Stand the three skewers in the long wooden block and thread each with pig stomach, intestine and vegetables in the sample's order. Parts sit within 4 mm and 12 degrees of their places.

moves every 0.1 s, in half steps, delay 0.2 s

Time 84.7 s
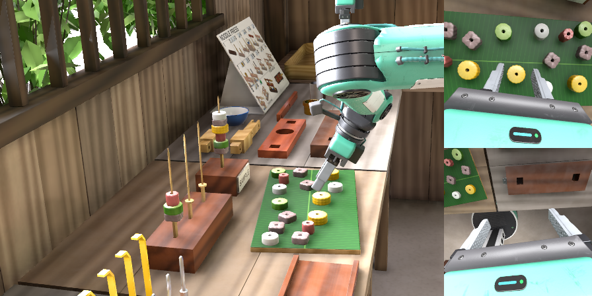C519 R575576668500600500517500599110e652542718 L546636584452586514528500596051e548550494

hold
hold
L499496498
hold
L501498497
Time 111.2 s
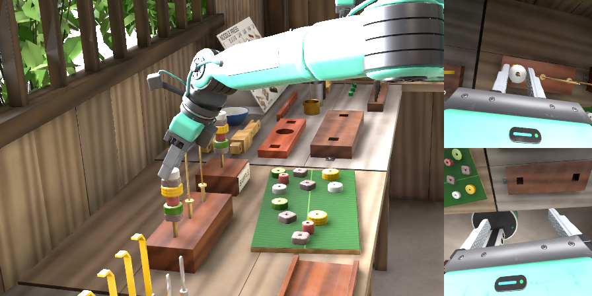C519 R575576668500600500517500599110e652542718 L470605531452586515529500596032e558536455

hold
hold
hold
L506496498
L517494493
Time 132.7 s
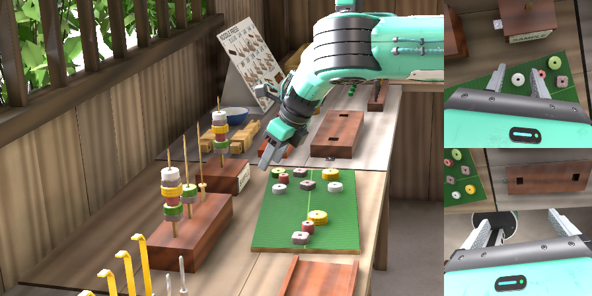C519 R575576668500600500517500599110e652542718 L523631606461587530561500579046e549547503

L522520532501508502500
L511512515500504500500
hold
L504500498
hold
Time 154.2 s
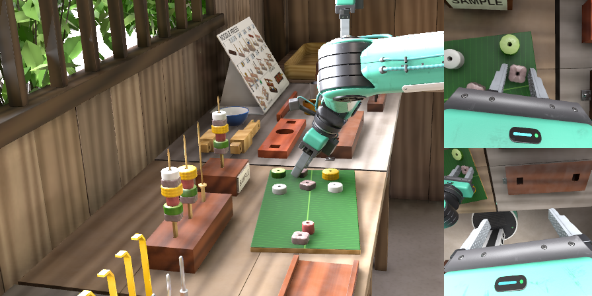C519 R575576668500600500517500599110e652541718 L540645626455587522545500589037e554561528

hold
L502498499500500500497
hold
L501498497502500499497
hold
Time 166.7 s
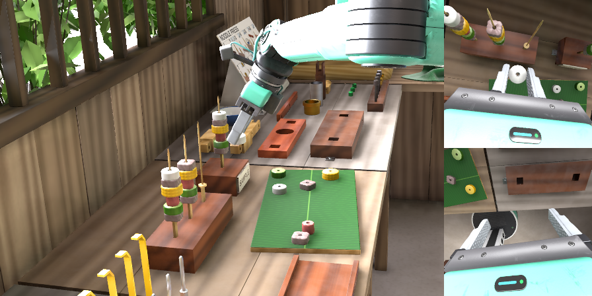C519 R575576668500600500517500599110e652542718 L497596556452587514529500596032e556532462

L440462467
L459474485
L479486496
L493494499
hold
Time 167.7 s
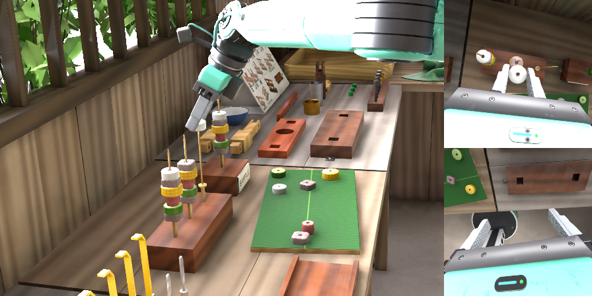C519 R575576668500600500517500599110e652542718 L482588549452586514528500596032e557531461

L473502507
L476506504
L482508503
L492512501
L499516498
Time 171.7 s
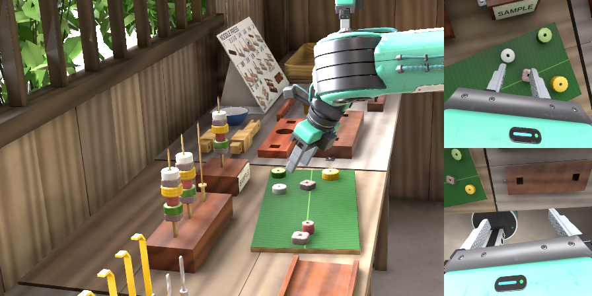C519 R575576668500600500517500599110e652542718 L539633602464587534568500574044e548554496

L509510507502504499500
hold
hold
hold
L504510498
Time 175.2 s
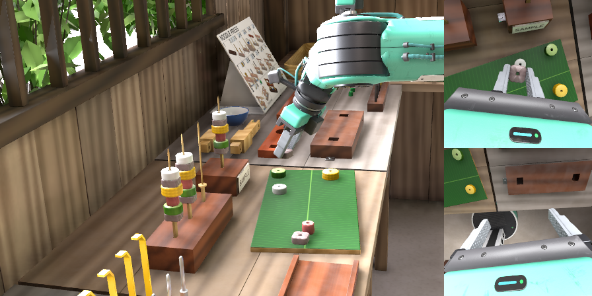C519 R575576668500600500517500599110e652542718 L524617592460587528557500582030e549543486

L425430441500478500500
L424430439501478502500
L422430440501478502500e510464474
L425432443501480502500e509468481
L431438456501482502500
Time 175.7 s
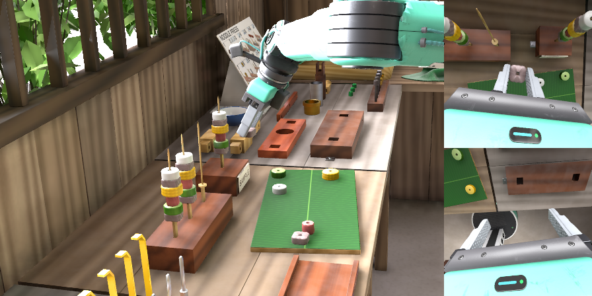C519 R575576668500600500517500599110e652542718 L503599576455587520540500592030e552534476

L443452468501484502500
L460468482501490502500
L479482492500494500500
L493494499
hold
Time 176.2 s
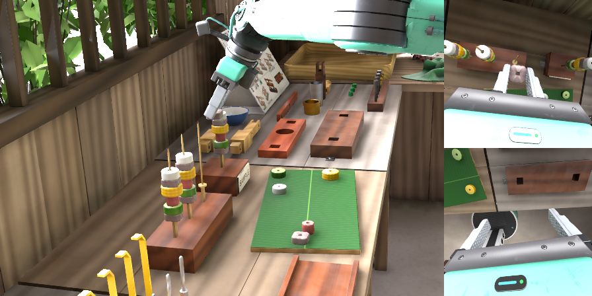C519 R575576668500600500517500599110e652542718 L490588569453587515529500596030e553530475

L502500499499500503500
L503498497
hold
L501498497
L494498501
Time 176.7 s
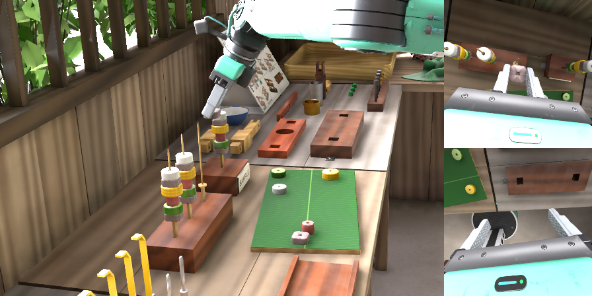C519 R575576668500600500517500599110e652542718 L490588569452586514528501596030e552530476

L486498504
L476498506
L470500506
L474504505
L480506504
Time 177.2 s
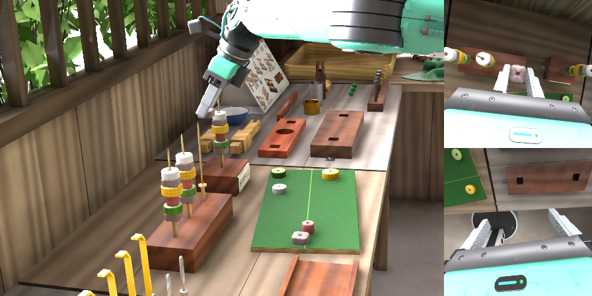C519 R575576668500600500517500599110e652542718 L485588571452587514528500596030e552531479

L490512502
L499518498
L503524497
L501530497e498512505
L501544497e496520506
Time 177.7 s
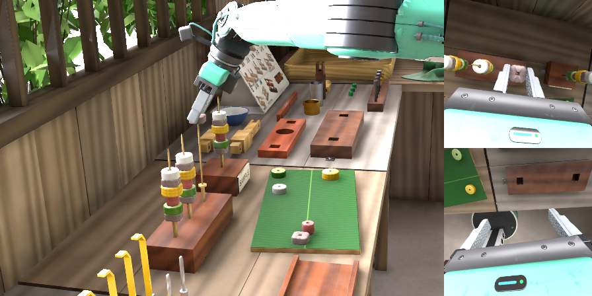C519 R575576668500600500517500599110e652542718 L482593572452587514528501596030e551534481

L501558497e494532507
L501572497e495536509
L501578497
L502580499
L502576499
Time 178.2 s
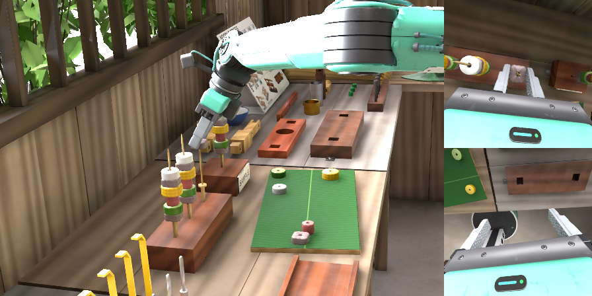C519 R575576668500600500517500599110e652542718 L482609572452587514528500596030e550541482

L503566497
L503550497
L503530497
L502516499
hold
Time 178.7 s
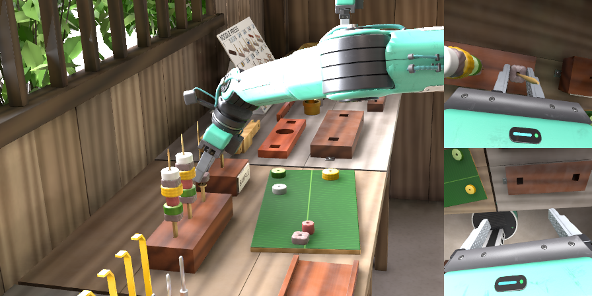C519 R575576668500600500517500599110e652542718 L482625572452587514528501596030e549550484

hold
hold
hold
L501498497502500499517
hold
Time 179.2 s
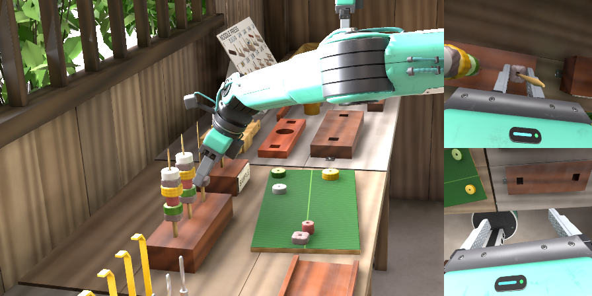C519 R575576668500600500517500599110e652542718 L482625572452586514528500596030e549551484

hold
hold
L505498496
L520496491
L538494488
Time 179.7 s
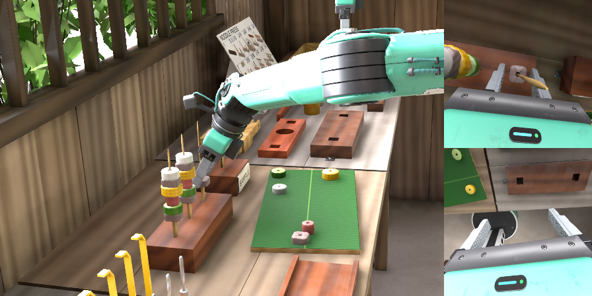C519 R575576668500600500517500599110e652542718 L482626572452587514528500596047e549551484

L561492491e503486477
L574492501e503482486
L574496531
L566506563
L557510587
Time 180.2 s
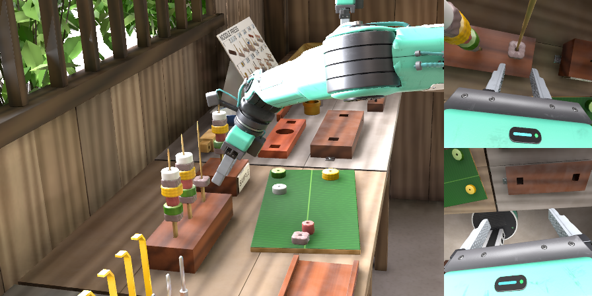C519 R575576668500600500517500599110e652542718 L497624573452586515528500596047e550548480

L554514594
L552512595
L554510594e502510595
L554510594e506514595
L554512594e511516597
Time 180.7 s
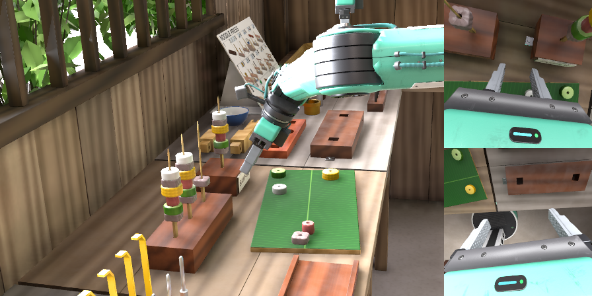C519 R575576668500600500517500599110e652542718 L511628597452587514528500596047e548551501

L552516595e517524599
L550516592
L543524575
L533526556
L518520531
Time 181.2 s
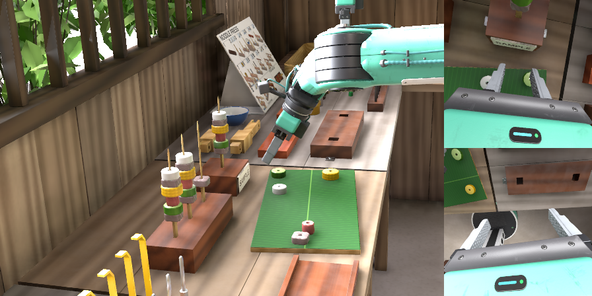C519 R575576668500600500517500599110e652542718 L523633622452587514528500596047e553556525

L511512515
hold
hold
L501498497
hold
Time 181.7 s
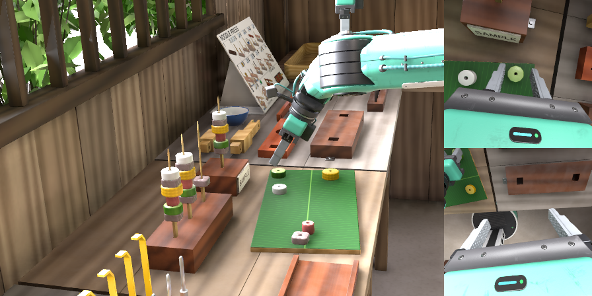C519 R575576668500600500517500599110e652542718 L526636626452587514528500596047e554559530

L501500497
L501510497
L503522497
L503530497
L503532497
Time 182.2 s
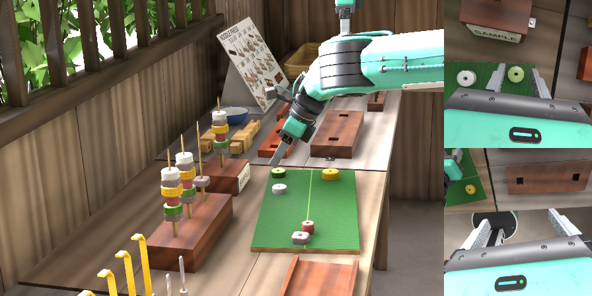C519 R575576668500600500517500599110e652542718 L526639626452587515528500596047e555561530

L503524497
L503514497498500501500
L501504497
hold
hold
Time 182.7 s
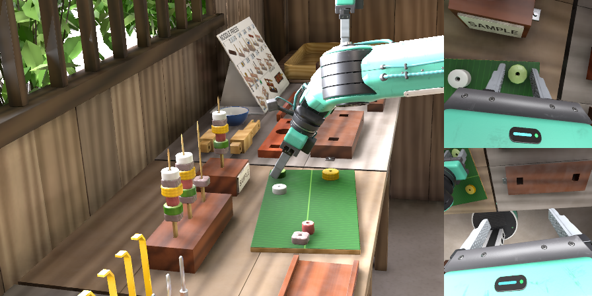C519 R575576668500600500517500599110e652542718 L526645626452587514528500596047e556564531

hold
L501498497500500500497
L501498497500500500496
L501498497500500500497
hold
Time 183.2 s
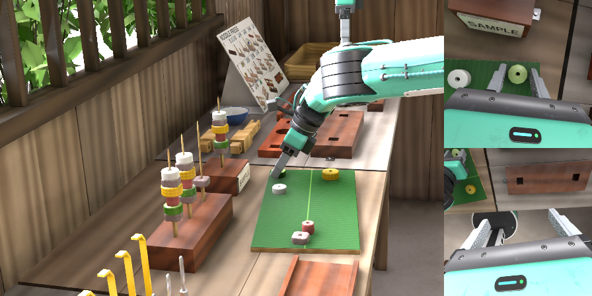C519 R575576668500600500517500599110e652542718 L526645626452587514528501596043e556564531

L503498497503500501497
hold
L502498499500500500497
hold
L502496499500500500497
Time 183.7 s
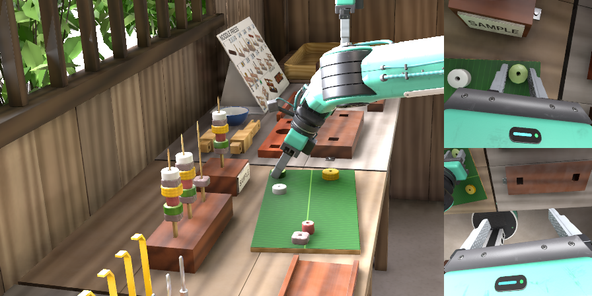C519 R575576668500600500517500599110e652542718 L526645626452586514528500596035e555564530

hold
L501488497
L501472497
L498450490
L491428478e487454480
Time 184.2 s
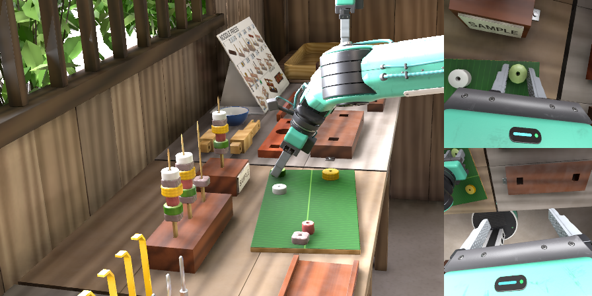C519 R575576668500600500517500599110e652542718 L526642626452587514528500596034e555563530

L479418461
L468424440
L459432424
L454438419
L454438419
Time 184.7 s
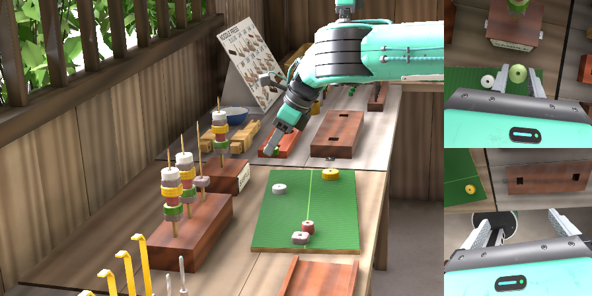C519 R575576668500600500517500599110e652542718 L520624614452586514528500596034e550551516

L454438419e493460423
L454438418e496462425
L454440419e501466426
L454438418
L454438418
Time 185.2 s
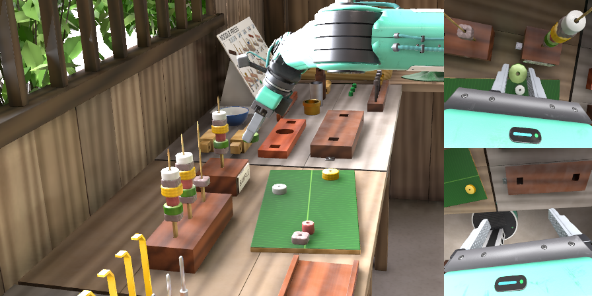C519 R575576668500600500517500599110e652542718 L507608593452586514529500596034e549540495

L454438418
L453440420
L455444430
L458452448
L465464469e505486487
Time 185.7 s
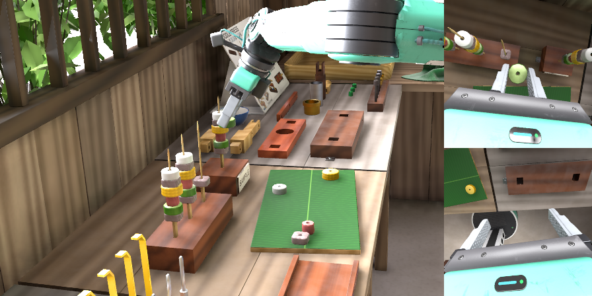C519 R575576668500600500517500599110e652542718 L495593573452586514529500596034e551534477

L477480486
L489490496
hold
L501498497
hold
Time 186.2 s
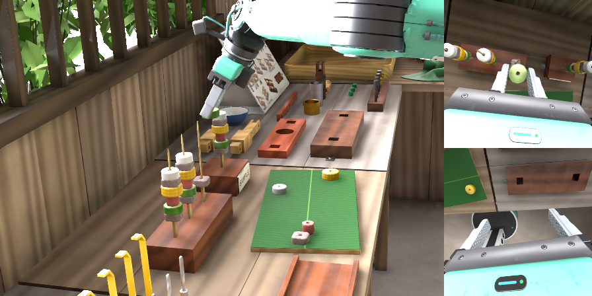C519 R575576668500600500517500599110e652542718 L489588570452587514528500596034e552532476

hold
hold
L496496500
L488496503
L479498507
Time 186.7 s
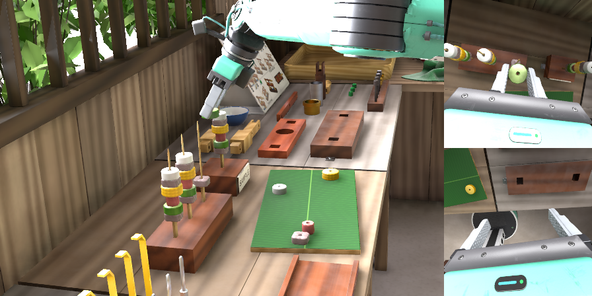C519 R575576668500600500517500599110e652542718 L488588569452586514528500596034e552532476

L473502509
L475504507
L482508503
L492512501
L499516498
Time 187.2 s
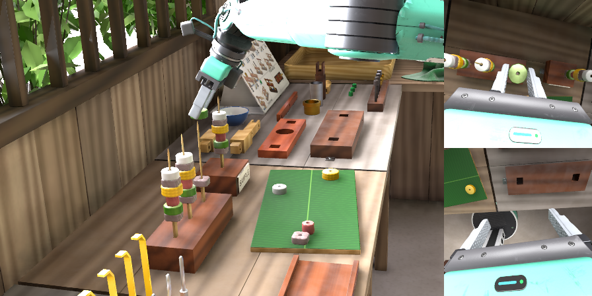C519 R575576668500600500517500599110e652542718 L482589572452587514528500596034e551534480

L501526497
L501536497
L501556497e496526506
L501572497e496534506
L503586497e495542509
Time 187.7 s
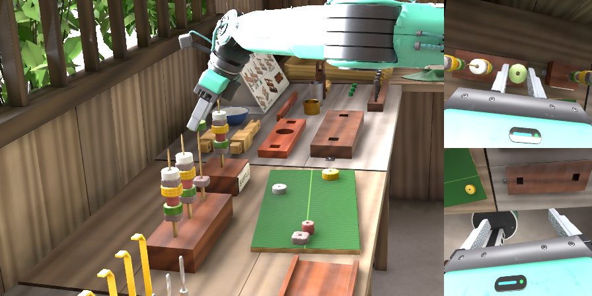C519 R575576668500600500517500599110e652542718 L482598572452587514528500596034e550538481

L501590497
L501578497
L503560497
L504536498
L504520498
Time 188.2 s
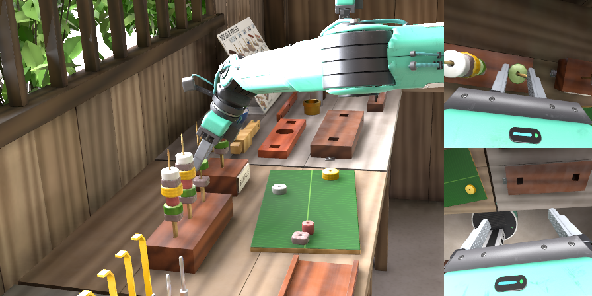C519 R575576668500600500517500599110e652542718 L482619572452587514528500596034e549549483

L502506499
hold
hold
hold
L501498497500500500512
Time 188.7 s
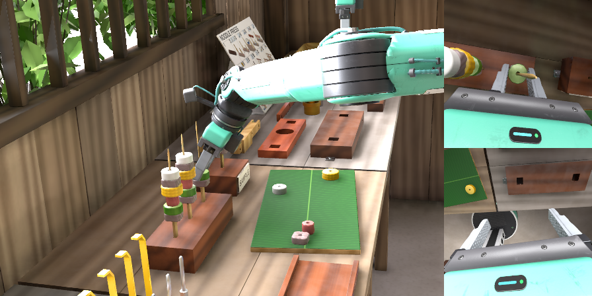C519 R575576668500600500517500599110e652542718 L482622572452587514528500596034e549550483

hold
hold
hold
L511496495
L528494490
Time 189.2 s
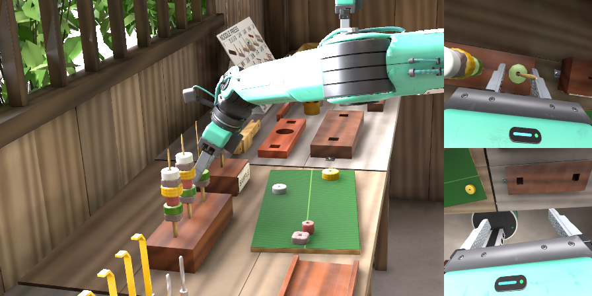C519 R575576668500600500517500599110e652542718 L482622572452587514528500596046e549550483

L553492482502498499500
L577494471501492497500e507486460
L585498465500482496500e506486469
Re496504500 L580506463499472494500
L569516464499466494500
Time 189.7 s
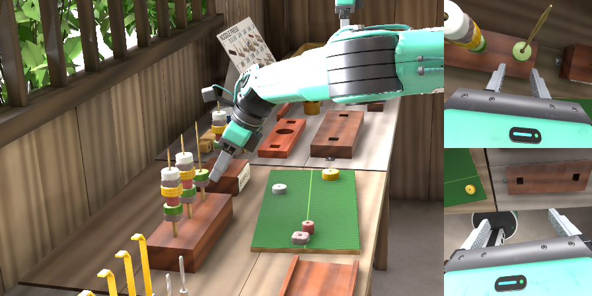C519 R575576668500600500517500599110e652542718 L496621567452587512522499597046e551547475

L561512465498462494500
L559520466498462494500
L557516467498462496500
L557516467499464498500
L557516467497464499500
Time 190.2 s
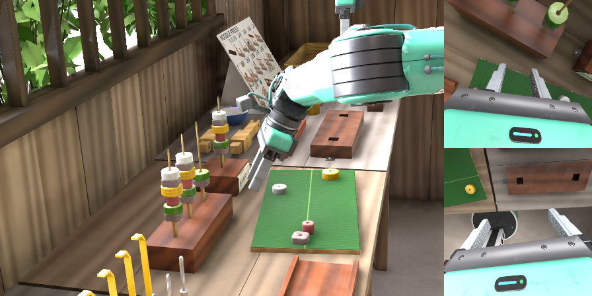C519 R575576668500600500517500599110e652542718 L512626558455589496490499599046e551548472

L557516467498462501500
L556516467498462501500
L556520467497462503500
L554524468497462503500
L545524474498466505500
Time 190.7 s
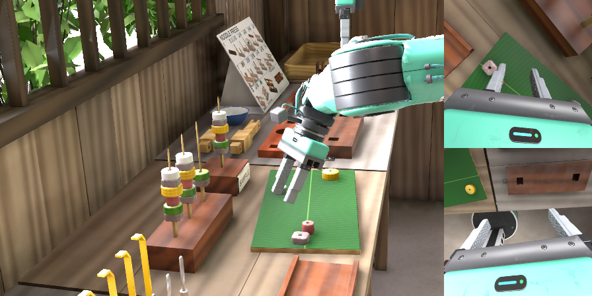C519 R575576668500600500517500599110e652542718 L527630550458589480457500590046e551553472

L534522479498474505500
L524518485497480503500
L516512491498488501500
L508504494
hold
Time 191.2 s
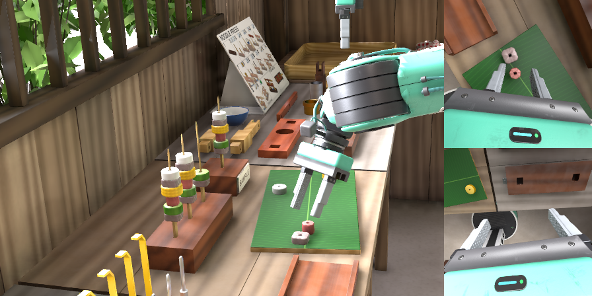C519 R575576668500600500517500599110e652542718 L535636546461587469438500579046e551558474

hold
hold
L501510497500498500497
L501524497501498502496
L501534497501500502497
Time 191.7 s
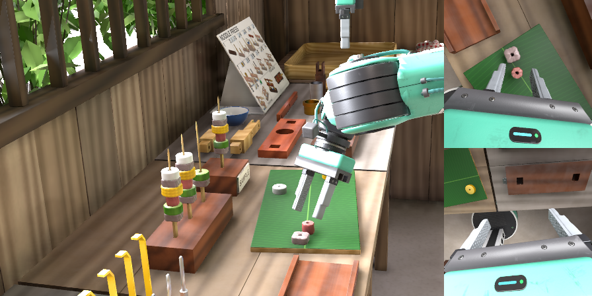C519 R575576668500600500517500599110e652542718 L535637545461587469438500578043e551559474

L499534498
L499526498500500500497
L501514497
L501504497
L501500497
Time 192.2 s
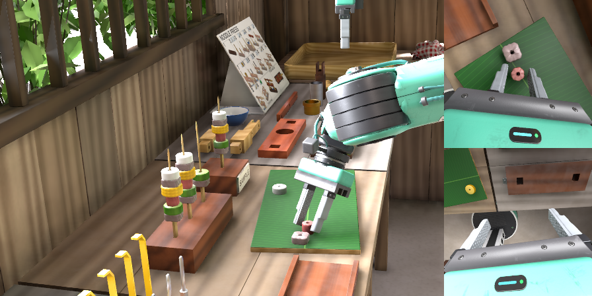C519 R575576668500600500517500599110e652542718 L535644545461587469438500578037e551563475

hold
hold
L502498499500500500497
L502498499500500500496
L502498499500500500497
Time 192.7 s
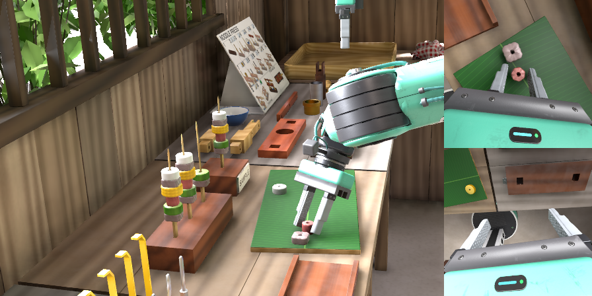C519 R575576668500600500517500599110e652542718 L535644545461587469438500578034e551563475

hold
L501498497500500500497
hold
L501498497500500500497
hold
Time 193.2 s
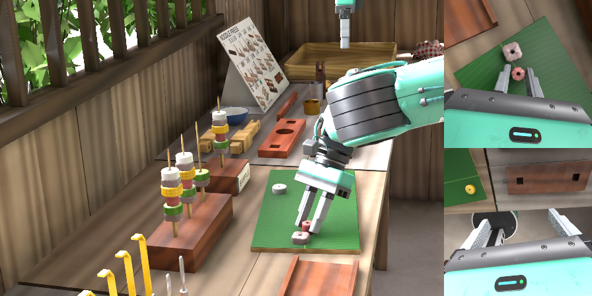C519 R575576668500600500517500599110e652542718 L535644545461587469438500578028e551563475

L502498499500500500497
hold
L501500497500500500497
L501500497
L501490497
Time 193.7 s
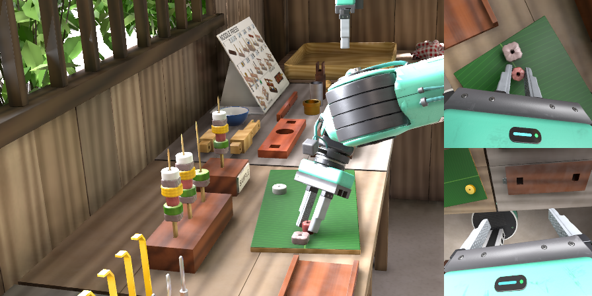C519 R575576668500600500517500599110e652542718 L535644545461587468438500578023e551563476

L501474497e497480499
L494448502502504499500
L484424509501512497500
L468414516503520497500
L454420524503528497500
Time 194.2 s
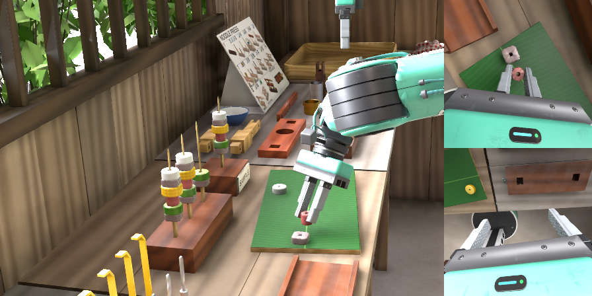C519 R575576668500600500517500599110e652542718 L533635546461587470441501581022e551557474

L445432530502534495500
L442438532502536495500
L441438530503536497500
L443438529504536498500e503462497
L441438530503538501500
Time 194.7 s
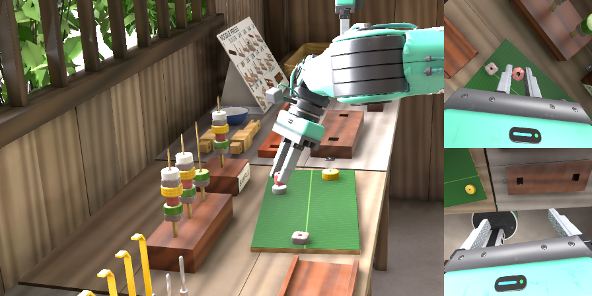C519 R575576668500600500517500599110e652542718 L519617554458589484467501594022e551546472

L442438532503538501500
L442438532503536501500
L442438532502536504500
L444440531502536506500
L442438532501538506500
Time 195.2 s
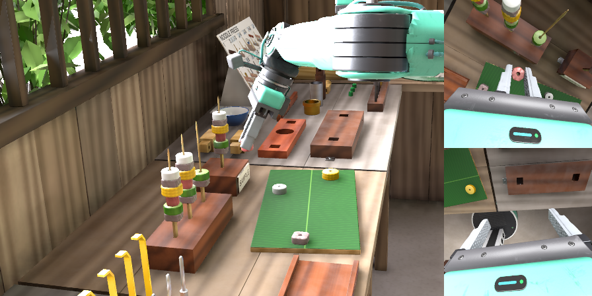C519 R575576668500600500517500599110e652543718 L503601562455589500499500600022e552538473

L446444526501534506500
L455456522501528506500
L469472513502518504500e498492512
L482484508502510504500
L492492501501506502500
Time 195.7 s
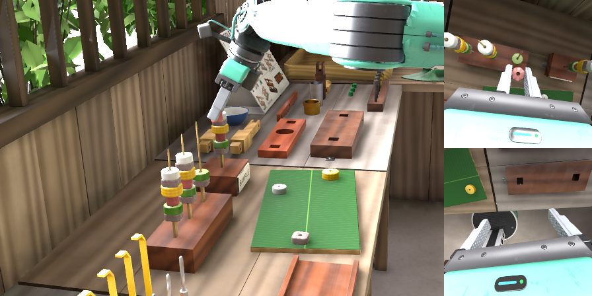C519 R575576668500600500517500599110e652542718 L490589569453587513526500597022e552535475

L497496499
hold
hold
hold
L496498500
